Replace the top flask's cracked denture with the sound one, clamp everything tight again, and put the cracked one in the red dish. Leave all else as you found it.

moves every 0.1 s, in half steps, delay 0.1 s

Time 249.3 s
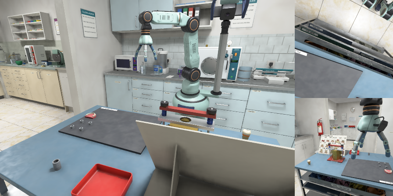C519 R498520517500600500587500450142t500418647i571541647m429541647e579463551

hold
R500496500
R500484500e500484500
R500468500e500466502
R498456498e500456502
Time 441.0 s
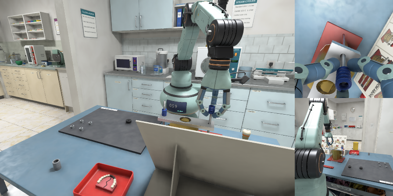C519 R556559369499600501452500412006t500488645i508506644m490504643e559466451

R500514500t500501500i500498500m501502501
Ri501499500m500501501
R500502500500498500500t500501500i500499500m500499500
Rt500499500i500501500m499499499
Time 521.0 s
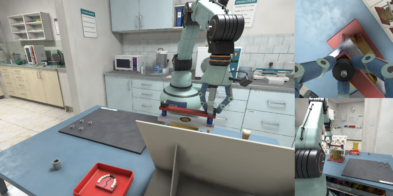C519 R556552369499600500401499515025t500480646i517510646m482510646e559464453

R500498502500610498500
R500498502500610498500
R500498502500606500500t500513494i484493492
R500498502500578500500t500506498i492497497m507495497
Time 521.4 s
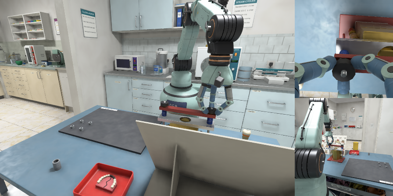C519 R556552369500600501445499583025t500480646i517510646m482510646e558464453

R500498502500534500500t500499500i501500500m500501500
Rt500498500i502501500m498501500
R502498500t500496500i503503500m496502500
R500498500500500500500t500493500i507505500m493504500
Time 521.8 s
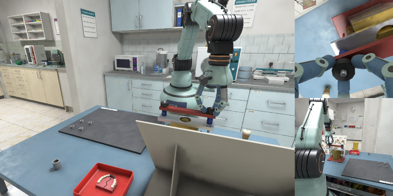C519 R556552370500600501477499597028t500477647i519510646m481511647e558464453

R500500500t500493500i507505500
Rt500496500i505503500
R500500500500494500500m499501500
R500500500500460500500
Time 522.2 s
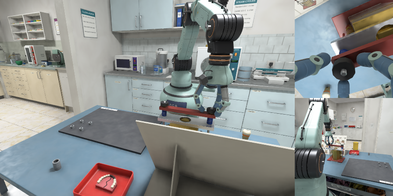C519 R556552370500600501477499597043t500470647i526515646m474514647e558464453

R500500500500418500500
R500500500500396500500
R500500500500392502500
R500500500500394502500
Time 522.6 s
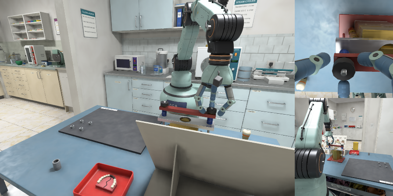C519 R556552370499600501424499566044t500470647i526515646m474515647e559464453

R500500500500394500500
R500500500500394500500
R500500500500394500500
R500500500500394500500
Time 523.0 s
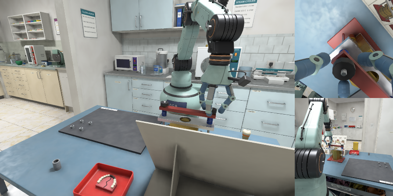C519 R556552370499600500400499500044t500470647i526515646m474515647e559463453

R500500500500394500500
R500500500500396500500
R500500500500394502500
R500500500500394502500
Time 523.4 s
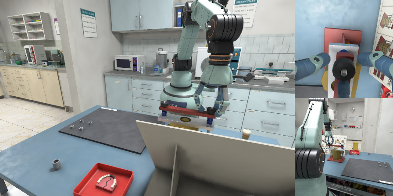C519 R556552370499600499439499421044t500470647i526515646m474515647e559463454

R500500500500394500500
R500500500500392500500
R500500500500394500500
R500500500500392500500
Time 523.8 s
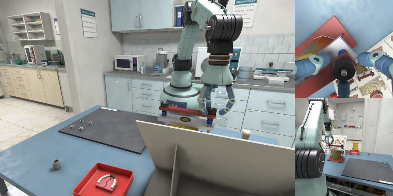C519 R556552370500600499505499400044t500470647i526515646m474515647e558463454

R500500500500394502500
R500500500500396502500
R500500500500392500500
R500500500500392500500
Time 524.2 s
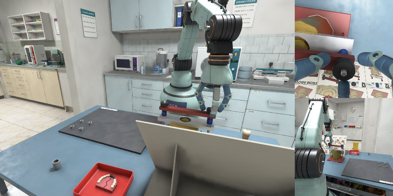C519 R556552370500600499576499435044t500470647i526515646m474515647e558463454

R500500500500396502500t500506500i496498500m504498500
R500500500500394502500i490495500m509495500
R500500500500398500500t500506500m506496500
R500500500500436500500t500506500i496498500m505497500
